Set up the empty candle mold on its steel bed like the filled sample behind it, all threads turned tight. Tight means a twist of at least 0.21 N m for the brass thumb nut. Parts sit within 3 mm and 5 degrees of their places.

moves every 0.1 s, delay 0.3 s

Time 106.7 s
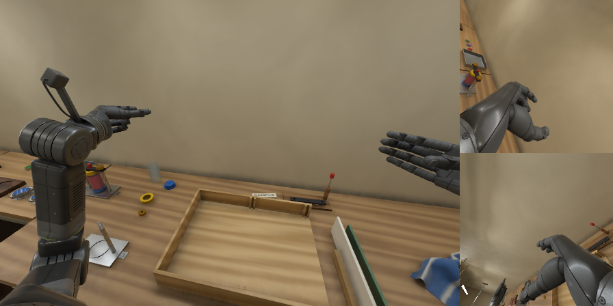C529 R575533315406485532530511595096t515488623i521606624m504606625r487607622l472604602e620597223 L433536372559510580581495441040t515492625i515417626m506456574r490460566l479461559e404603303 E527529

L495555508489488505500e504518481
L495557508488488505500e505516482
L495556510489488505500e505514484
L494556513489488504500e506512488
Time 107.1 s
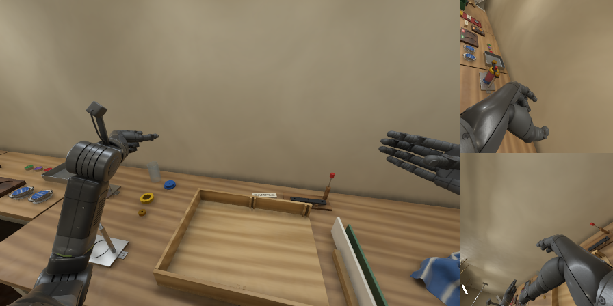C529 R575533315406485531530511595096t515488623i521606624m504606625r487607622l472604602e620596223 L431555378548522585588493452040t515491624i515416626m506456574r490460566l478461560e406612296 E527529

L493555517489489504500e507509493
L493554521489489504500e509507498
L493551525490490504500e510505503
L493550528490490504500e512503508
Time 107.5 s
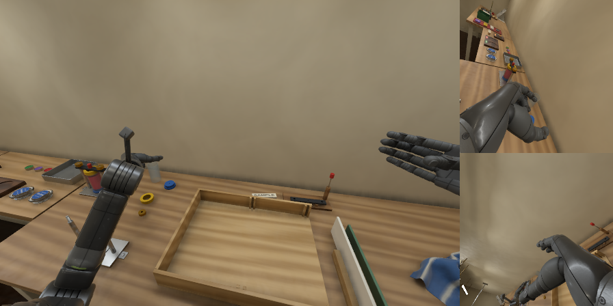C529 R575533315406485532530511595096t515488623i521606624m504606625r487607622l472604602e620596223 L428580383531539587595493470040t515491624i515416626m506456574r490460566l478461560e408618289 E527529

L493549530491490504500e514502512
L493548532491490504500e517501516
L494548533492491504500e520499519
L494546534492492503500e522497522
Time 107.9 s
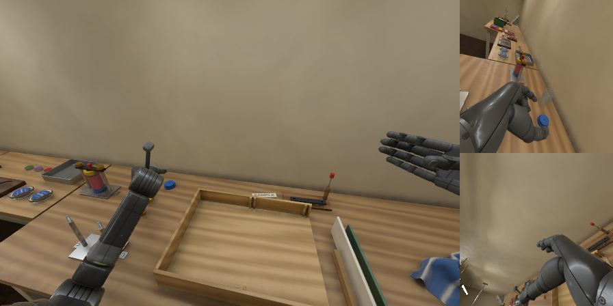C529 R575533315406485532530511595096t515488623i521606624m504606625r487607622l472604602e620597223 L425599391519551584598494482040t515491624i515416626m506456574r490460566l478461560e412620290 E527529

L496542533493493503500e522495522
L497535530494494502500
L498525523496496502500
L499515516
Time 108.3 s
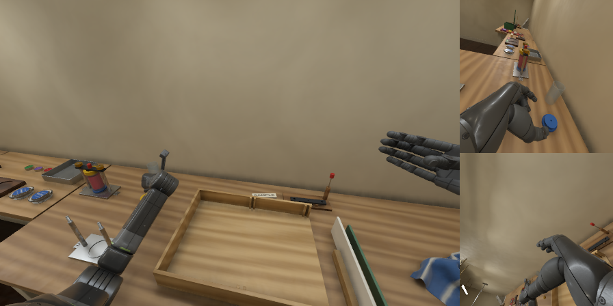C529 R575533315406485532530511595096t515488623i521606624m504606625r487607622l472604602e620596223 L421620406505562579600498496040t515491624i515416626m506456574r490460566l478461560e419620296 E527529

L499508509
L500504505
L500502502
hold
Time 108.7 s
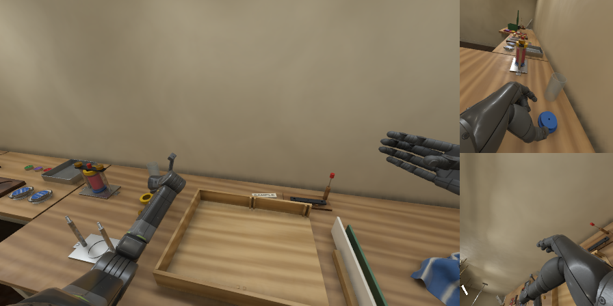C529 R575533315406485532530511595096t515488623i521606624m504606625r487607622l472604602e620597222 L420630414499566576600501500040t515491624i515416626m506456574r490460566l478461560e426617303 E527529

hold
hold
hold
hold
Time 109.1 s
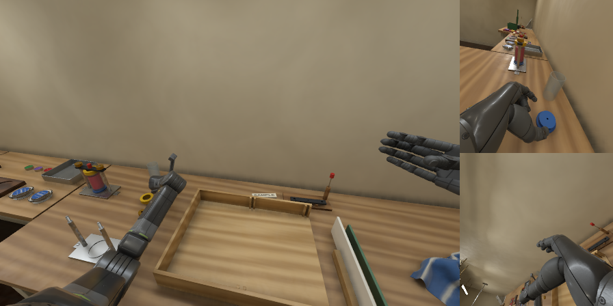C529 R575533315406485532530511595096t515488623i521606624m504606625r487607622l472604602e620597223 L420631416499565576600500500040t515491624i515416626m506456574r490460566l478461560e427617304 E527529

hold
L500497498
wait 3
L500506504500499500500
L501514510
L502520515
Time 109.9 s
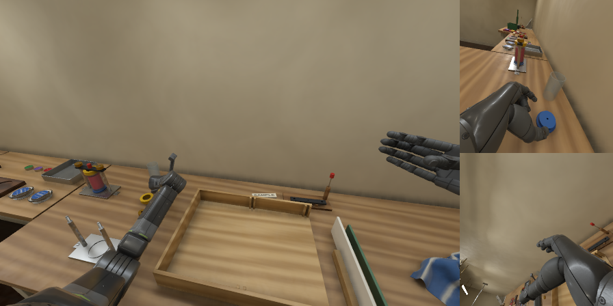C529 R575533315406485532530511595096t515488623i521606624m504606625r487607622l472604602e620597223 L420631415500565576600500500040t515491624i515416626m506456574r490460566l478461560e427617304 E527529

L502521516
L500516514
L500511509
L500505505
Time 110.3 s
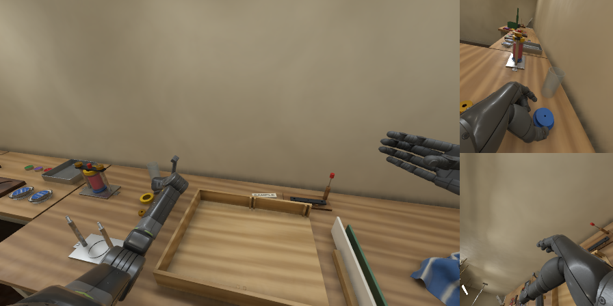C529 R575533315406485532530511595096t515488623i521606624m504606625r487607622l472604602e620597223 L420637420499566575600500501040t515491624i515416626m506456574r490460566l478461560e430616307 E527529

L500503502
hold
hold
hold
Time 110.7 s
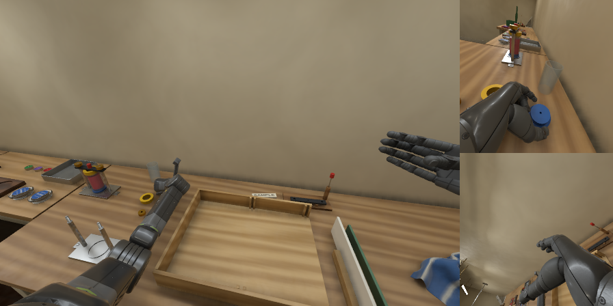C529 R575533314406485532530511595096t515488623i521606624m504606625r487607622l472604602e620597222 L421641423499566576600500501040t515491624i515416626m506456574r490460566l478461560e433614310 E527529

Lt500496500i500502500
Lt500491500i500507500
Lt500487500i500511500
Li500511500
Lt500497499i500504499m500500499r500500499l501500499
Lt501493499i501509498m500500497r500500497l501500498
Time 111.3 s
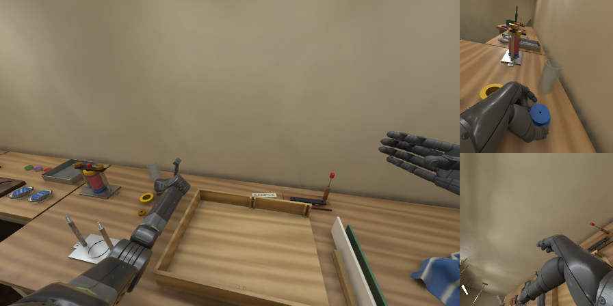C529 R575533314406485532530511595096t515488623i521606624m504606625r487607622l472604602e620597222 L420642424499566576600500501035t515488624i515419626m506456574r490460566l478461560e433614310 E527529

Lt501487498i501513497l501500497
Lt501486498m500500497r500500497
Lt501484498i502514498m500500497r500500497l501500497
Lt501484497i502514498m500500497r500500497
